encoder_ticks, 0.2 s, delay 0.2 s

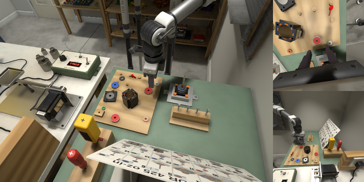R joints -79 104 99 118 82 76 52, 642 153 93, 0 1 -100, -100 -1 0, 47. Torso joints 638. Base. Camera 1103 255 612, -58 -23 -78, -29 96 -7
1153,3229,3171,3393,2980,2917,2640,47,638,0,0,2048

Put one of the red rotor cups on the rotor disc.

1188,3203,3211,3397,3022,2890,2598,47,638,0,0,2048
